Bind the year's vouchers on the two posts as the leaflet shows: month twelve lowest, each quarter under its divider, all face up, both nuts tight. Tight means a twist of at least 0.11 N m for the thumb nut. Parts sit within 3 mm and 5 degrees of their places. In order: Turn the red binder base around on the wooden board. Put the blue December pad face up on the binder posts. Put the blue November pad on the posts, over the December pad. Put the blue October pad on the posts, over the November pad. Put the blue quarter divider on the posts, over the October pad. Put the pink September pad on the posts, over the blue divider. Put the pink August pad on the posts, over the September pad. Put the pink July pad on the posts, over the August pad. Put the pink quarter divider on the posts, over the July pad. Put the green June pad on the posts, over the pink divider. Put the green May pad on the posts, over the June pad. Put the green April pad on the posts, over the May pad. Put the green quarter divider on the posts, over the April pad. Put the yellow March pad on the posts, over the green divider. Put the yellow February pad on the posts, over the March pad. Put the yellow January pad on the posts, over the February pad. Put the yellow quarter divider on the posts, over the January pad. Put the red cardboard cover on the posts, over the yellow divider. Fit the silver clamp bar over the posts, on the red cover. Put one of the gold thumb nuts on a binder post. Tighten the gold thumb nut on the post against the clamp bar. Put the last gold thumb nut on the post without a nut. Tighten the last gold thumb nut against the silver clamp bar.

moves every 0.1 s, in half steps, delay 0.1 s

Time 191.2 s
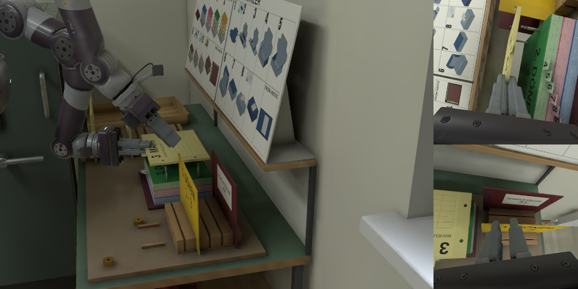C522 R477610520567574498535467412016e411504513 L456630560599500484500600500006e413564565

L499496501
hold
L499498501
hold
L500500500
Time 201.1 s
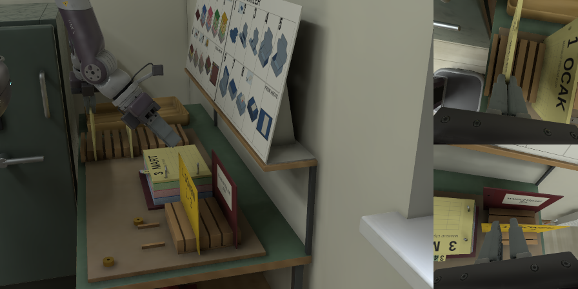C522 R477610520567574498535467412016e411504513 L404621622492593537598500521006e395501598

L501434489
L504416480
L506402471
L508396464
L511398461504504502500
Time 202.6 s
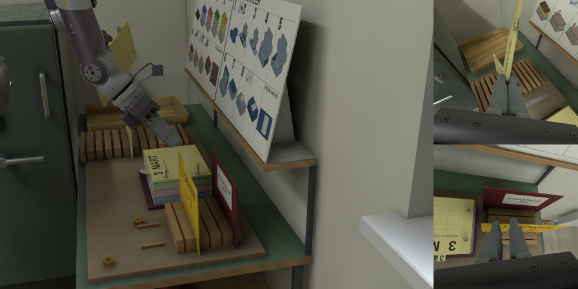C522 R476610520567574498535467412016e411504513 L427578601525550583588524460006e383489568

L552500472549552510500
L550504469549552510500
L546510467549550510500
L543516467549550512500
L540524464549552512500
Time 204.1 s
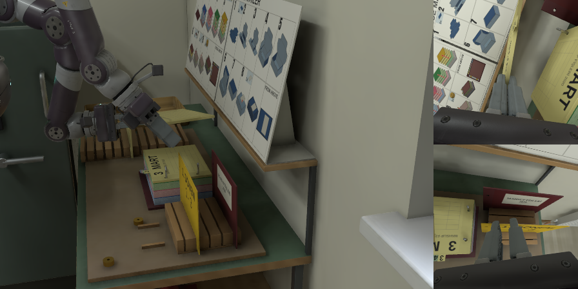C522 R477610520567574498535467412016e411504513 L454619568600495497504599489006e411555564

L501570477522524507500
L498542489514516504500
L499518496
hold
L499500501
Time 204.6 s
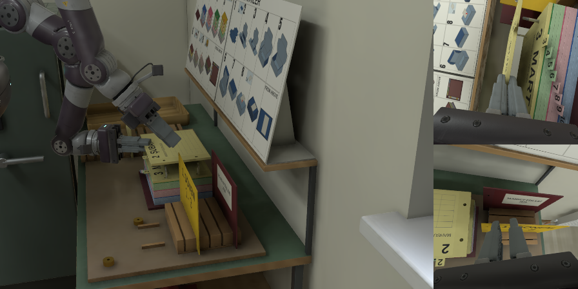C522 R476610520567574498535467412016e411504513 L455630564599500484500600500006e412564570

hold
hold
L500500500
L504504499500502497500
L504506499
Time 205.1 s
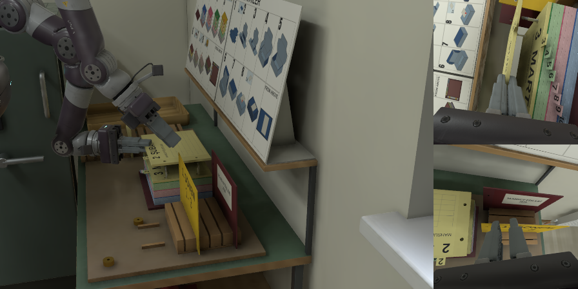C522 R476610520567574498535467412016e411504513 L456631564599499483501600500006e412565570

L501508499500502500500
L499508499500502500500
L497510500
L499510501
L499506501
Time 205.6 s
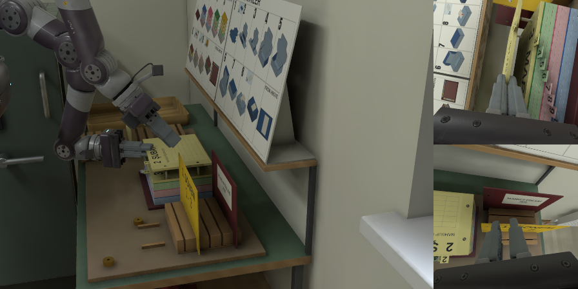C522 R477610520567574498535467412016e411504513 L456634564598499482501600500006e412567571

L499502501
hold
L497498500
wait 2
L499502501
L499504501
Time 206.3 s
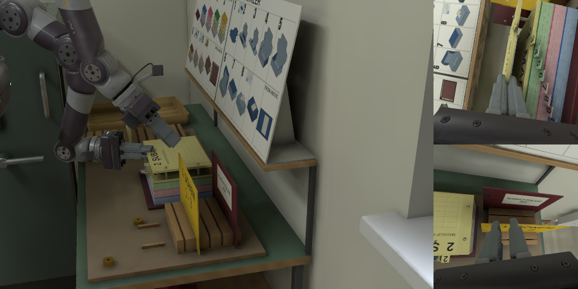C522 R477610520567574498535467412016e411504513 L456635564598499482501600500006e412568571

L497504500504500502500
L497500500507500505500
L497496500510500505500
L499494501510500505500
L500496500507500505500
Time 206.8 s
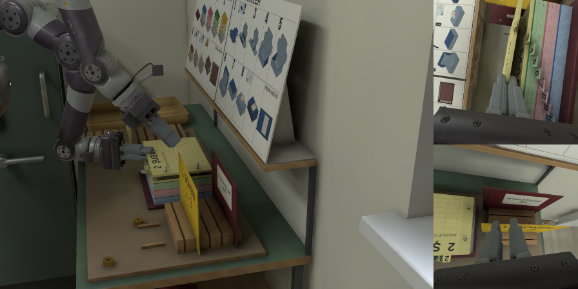C522 R477610520567574498535467412016e411504513 L456635564598504482497600506006e412566571

L499496499504500502500
L499496499503500500500
hold
hold
L499498501500500500515
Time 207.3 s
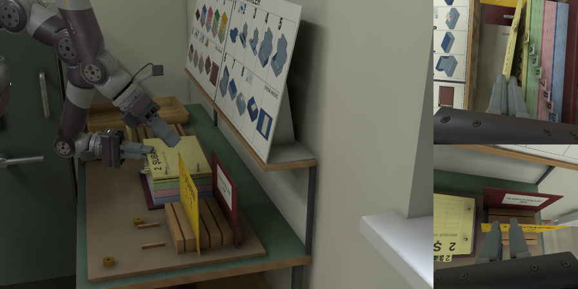C522 R477610520567574498535467412016e411504513 L456635564598507482495599510006e413564570

L499498501500500500510
hold
hold
hold
L497498503
L493498507
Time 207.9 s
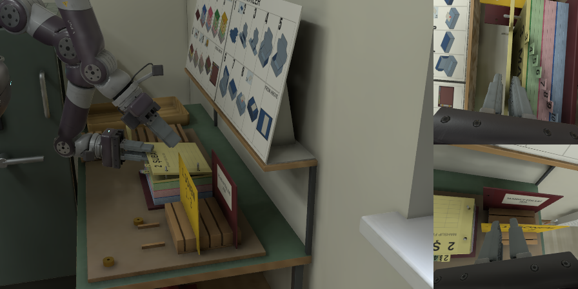C522 R477610520567574498535467412016e411504513 L456635564598507482495599510016e413564571

L485498516
L477498529
L470498538
L468498539
L470496535
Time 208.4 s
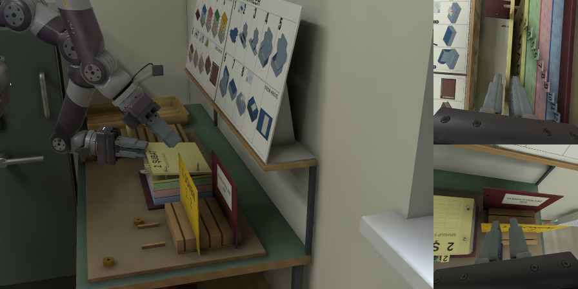C522 R477610520567574498535467412016e411504513 L449635572598507482494599510016e413566579

L474492528499500499500
L481486520497498497500
Re500500500 L490476519490488495500e489488497
Re499500499 L504466526479478495500e480478475
Re499502499 L514462536468466491500e477474459
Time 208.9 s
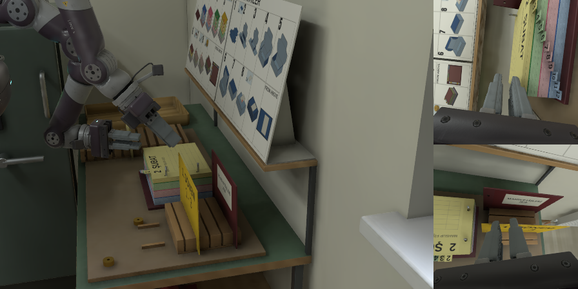C522 R477610520567574498535467412016e411504513 L447630578599504490496600501016e411564582

L520460549457452488500
L517460558450444486500
L508462560446440484500
L497464556446438484500
L489466553446438484500
